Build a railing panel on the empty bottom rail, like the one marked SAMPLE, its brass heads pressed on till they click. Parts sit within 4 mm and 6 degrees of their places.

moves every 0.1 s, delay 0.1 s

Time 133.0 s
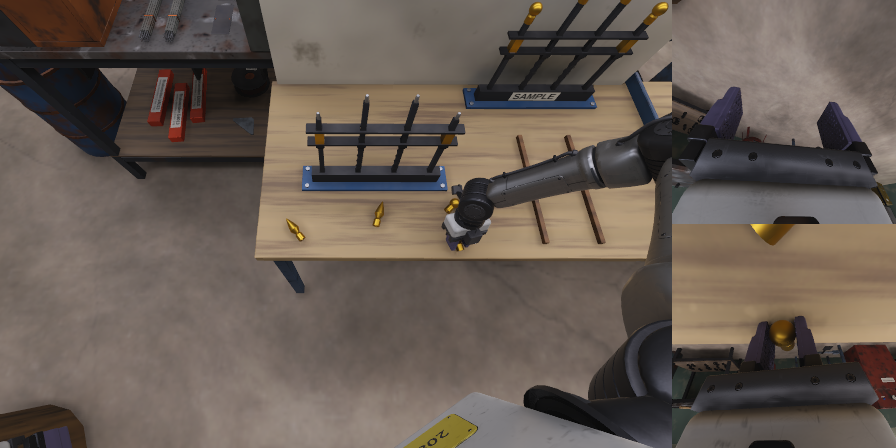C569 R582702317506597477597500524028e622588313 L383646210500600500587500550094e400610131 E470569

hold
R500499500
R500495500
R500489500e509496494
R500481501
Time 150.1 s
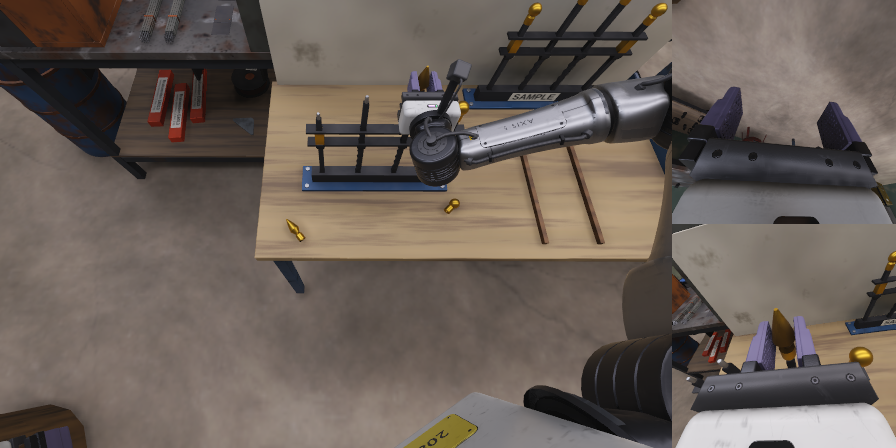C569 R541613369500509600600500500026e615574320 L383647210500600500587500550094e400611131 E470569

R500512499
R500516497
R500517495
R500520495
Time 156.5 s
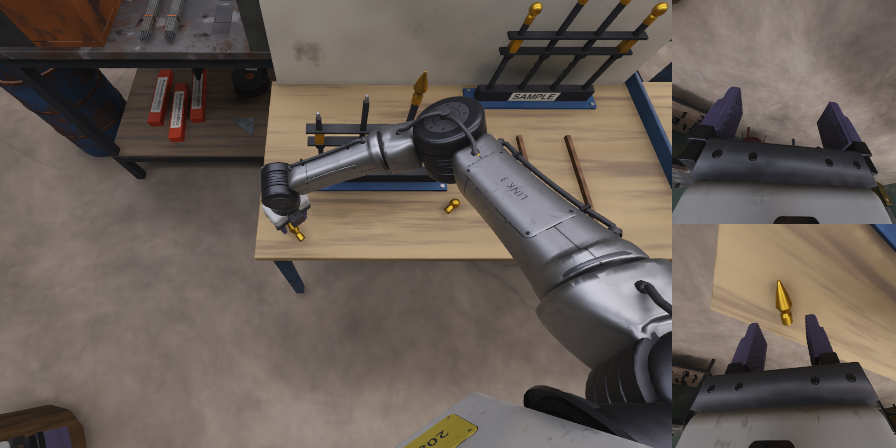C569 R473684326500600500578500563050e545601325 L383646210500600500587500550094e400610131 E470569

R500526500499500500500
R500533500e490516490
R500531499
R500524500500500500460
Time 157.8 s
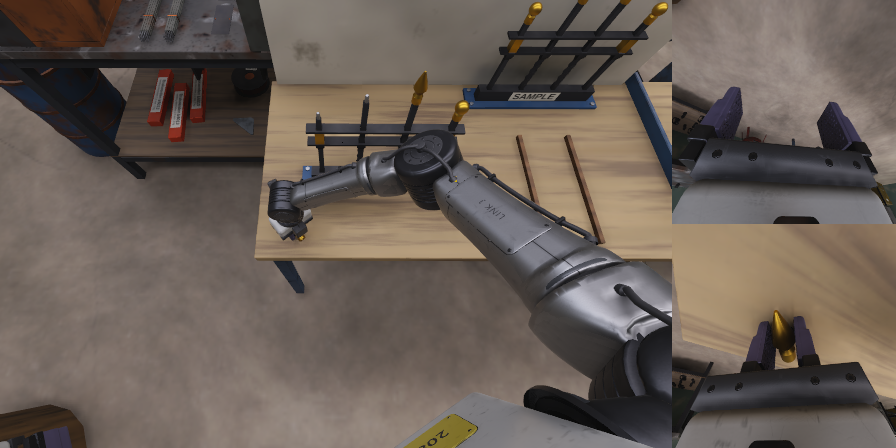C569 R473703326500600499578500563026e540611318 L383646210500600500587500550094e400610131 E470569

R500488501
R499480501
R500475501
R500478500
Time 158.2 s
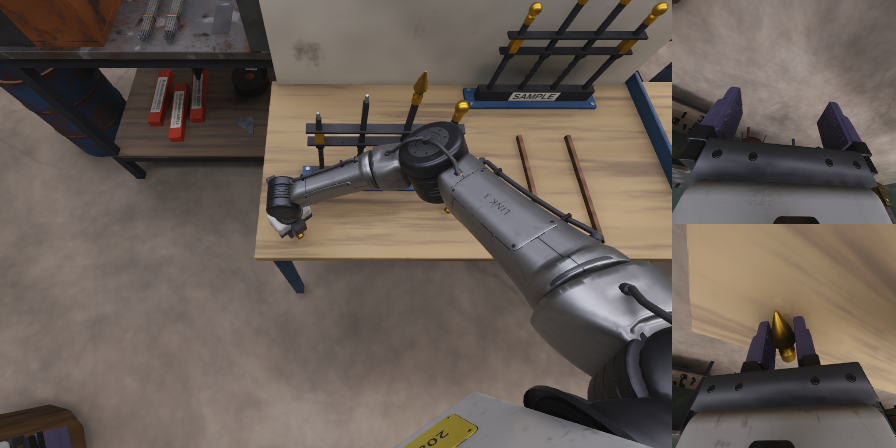C569 R473697326500600499578500563026e542608320 L383646210500600500587500550094e400610131 E470569

R500484500
R500492500
hold
hold
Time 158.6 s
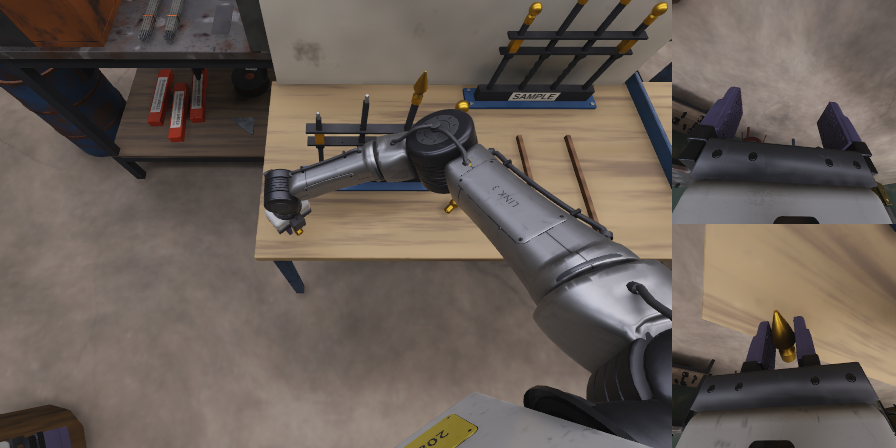C569 R473691326500600499578500563026e544604323 L383646210500600500587500550094e400610131 E470569

R501493499501500500500
R502485498502501501500
R506475498507502503500
R510467497511503506500
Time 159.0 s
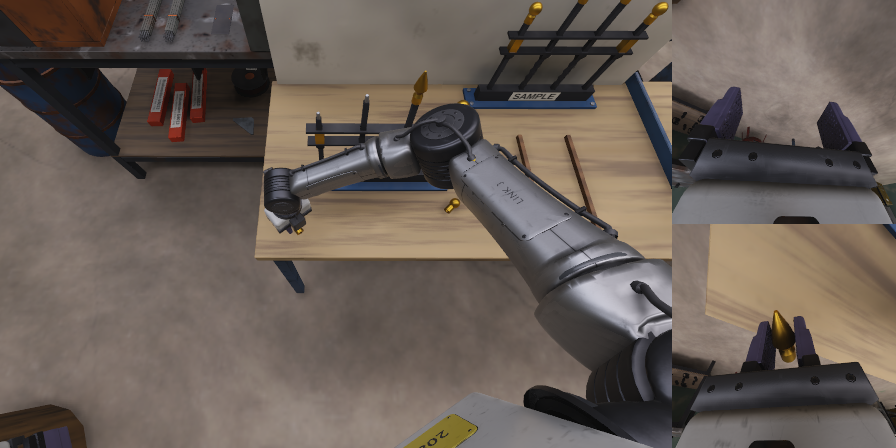C569 R474686325498600504579499562026e547601325 L383646210500600500587500550094e400610131 E470569

R513462496514504507500e525474514
R515460495516505508500
R514459496516505508500
R514457498516505508500
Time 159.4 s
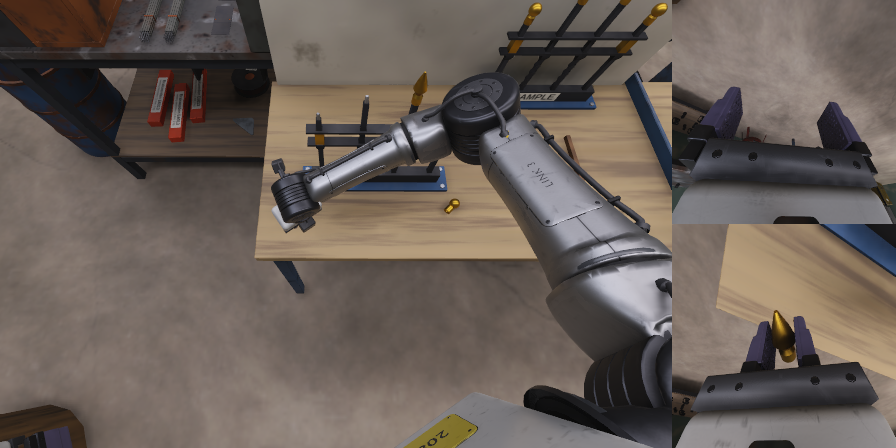C569 R479672323489597523582496557026e555594329 L383647210500600500587500550094e400611131 E470569

R514455502516505508500
R514454505517505508500
R513454508517504507500
R513455512517504507500
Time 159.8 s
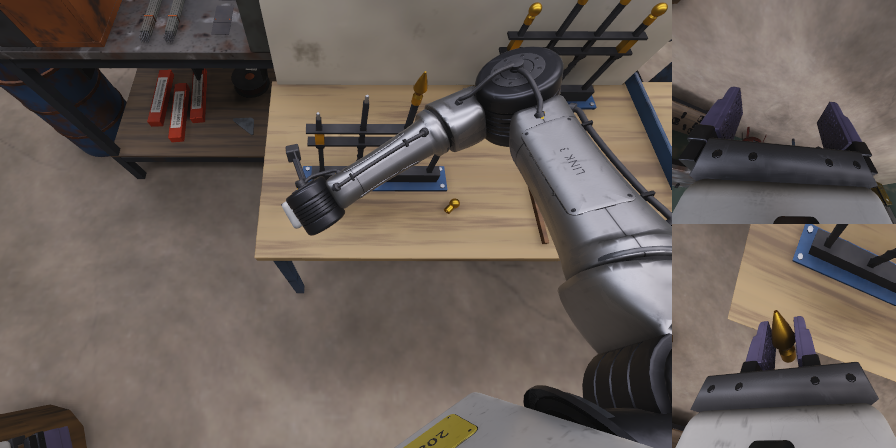C569 R486650325480585549587492549026e566584332 L383647210500600500587500550094e400611131 E470569

R513454518516504508500
R514455522516505508500
R515456526517505508500
R516458530517504508500
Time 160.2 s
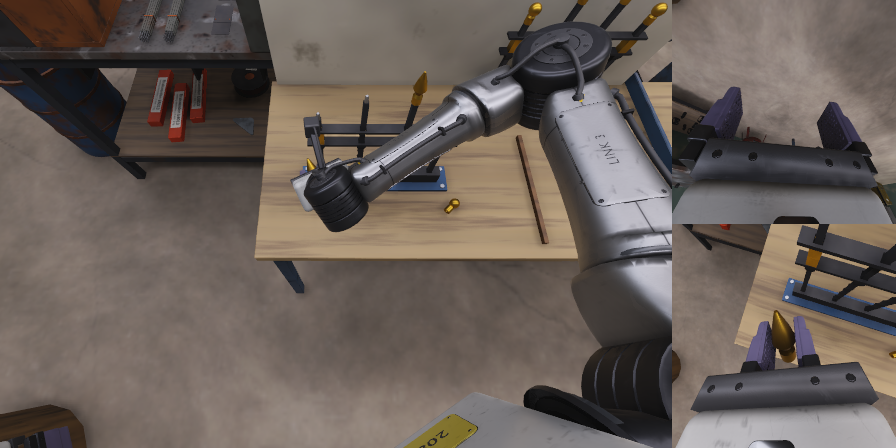C569 R491631334475568569591492541026e575576333 L383647210500600500587500550094e400611131 E470569

R518461534517504508500e527483498
R520464537517504508500e530483497
R522467539517504508500
R525470540517504508500
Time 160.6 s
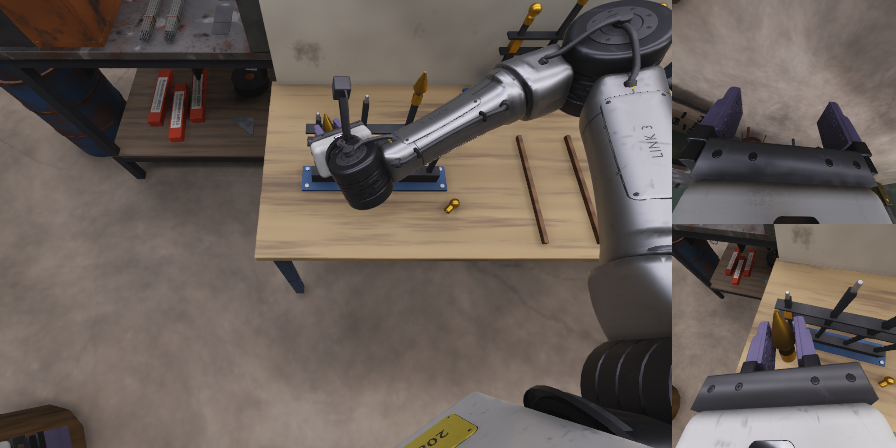C569 R498618347472549583593494535026e584571333 L383647210500600500587500550094e400611131 E470569

R527475540517504508500
R528479538517504508500
R527485535517504508500
R525492530515503508500
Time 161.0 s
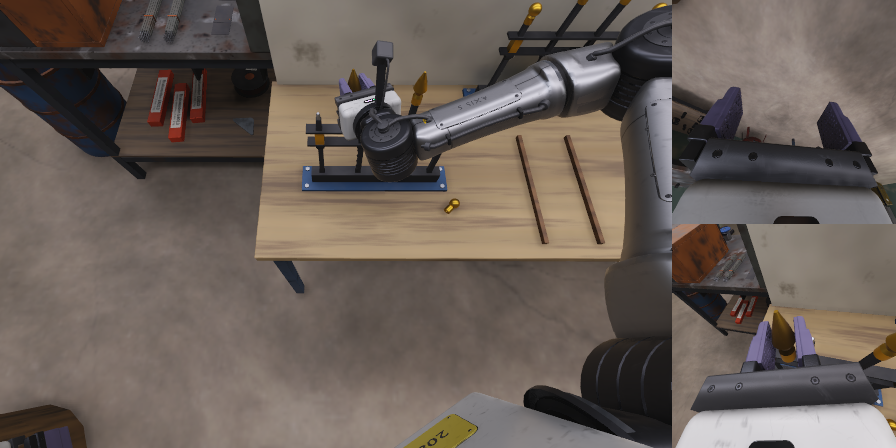C569 R511607365473521594596498528026e600570328 L383647210500600500587500550094e400611131 E470569

R519500521511502505500
R512505513506501503500
R505504506
R502502502
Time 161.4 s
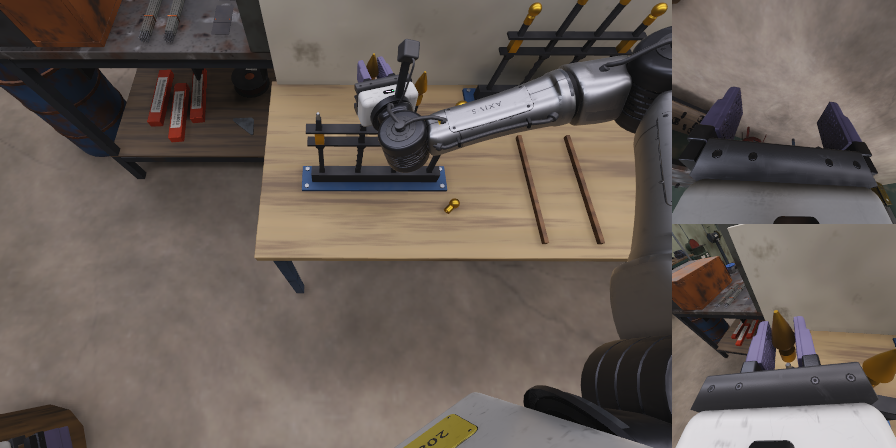C569 R517608371474509596597500526026e604573326 L383647210500600500587500550094e400611131 E470569

hold
hold
R498502497
R496505495
R496506495e494499503
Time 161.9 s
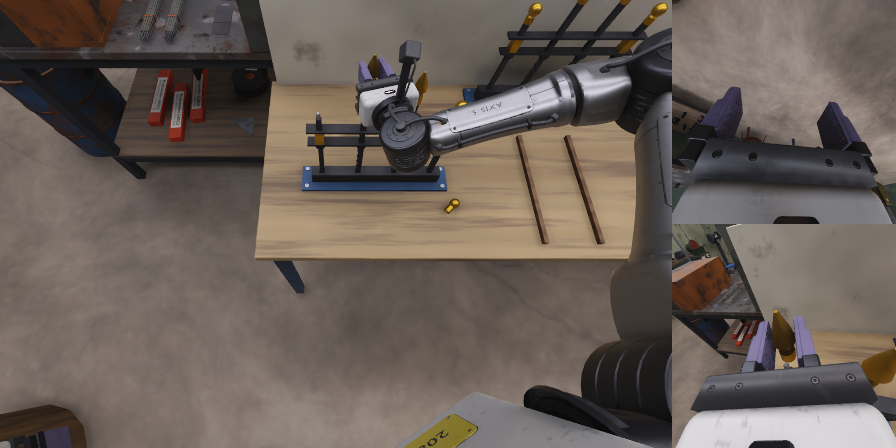C569 R516609370474509596597500526026e604573326 L383647210500600500587500550094e400611131 E470569

R498506497500500499500e495500502
R499506500e498502501
R500507500e499504500
R500508500e497502501
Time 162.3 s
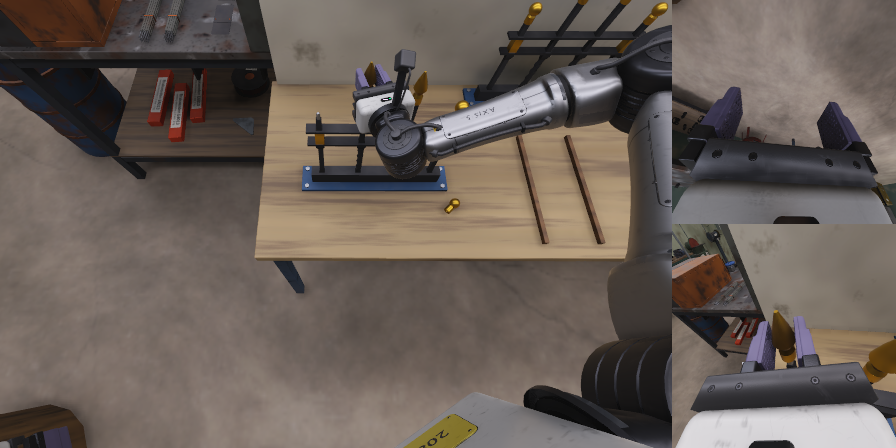C569 R516611369475510596597499526026e602574327 L383646210500600500587500550094e400610131 E470569

R500509500e497503501
R500510500
R500512499
R500514497
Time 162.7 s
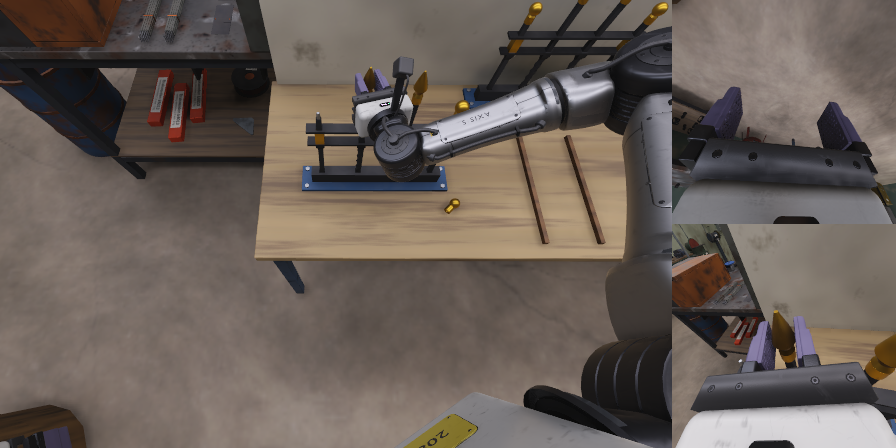C569 R516614370474509596597499526026e601575327 L383646211500600500587500550094e400610131 E470569

R501516496
R501517495
R501519495
hold
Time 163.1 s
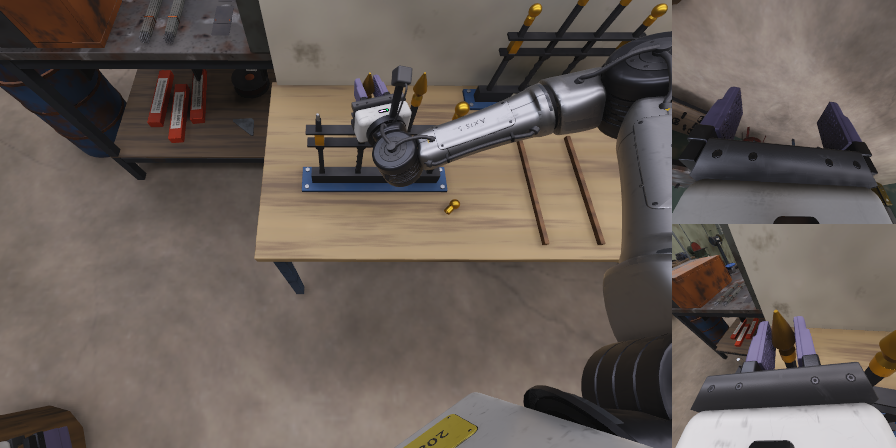C568 R515616369474506596597500526026e600577327 L383647211500600500587500550094e400611131 E470569

hold
hold
R502514496
R502508497
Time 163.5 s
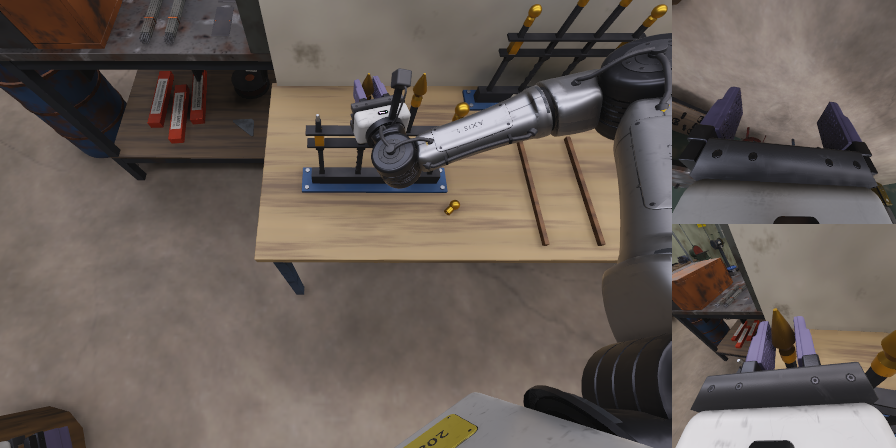C568 R515616369474506597597500526026e600577327 L383647211500600500587500550094e400611131 E470569

R502502498
R502497500
R501496501
hold
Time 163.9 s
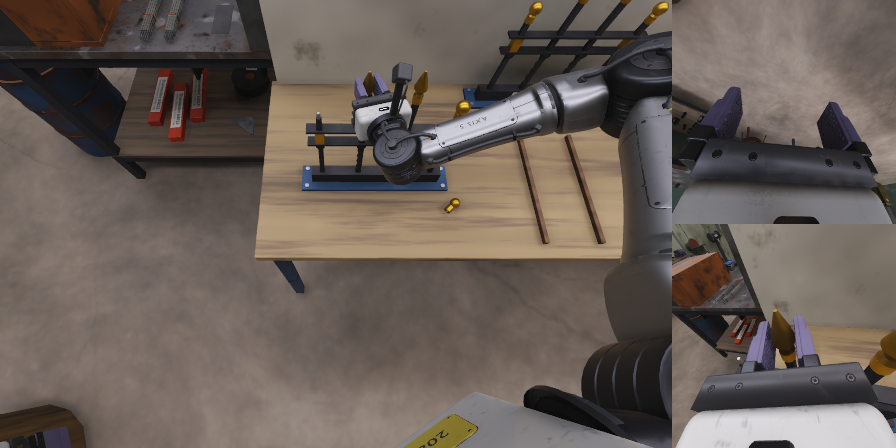C569 R516615369474510596597499526026e601576327 L383646210500600500587500550094e400610131 E470569

hold
R500498501
R500499501501500501524
R500500501
R500500501500500500500
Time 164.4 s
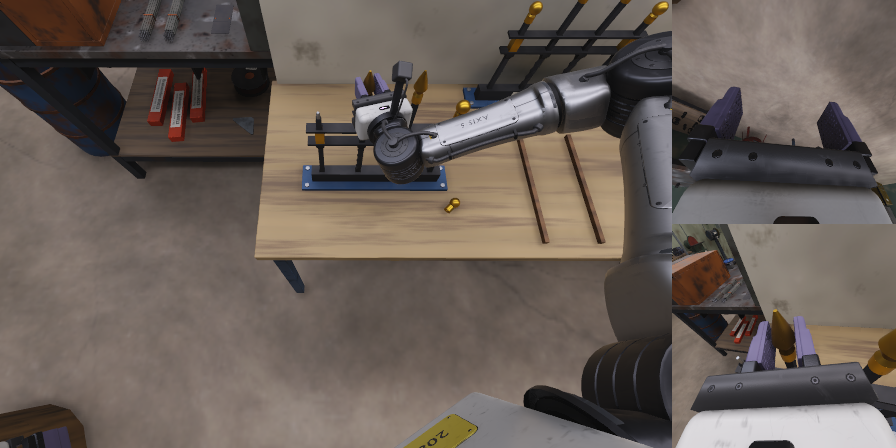C569 R516616369474510596597500526026e601576327 L383646210500600500587500550094e400610131 E470569

R500500500
hold
hold
hold
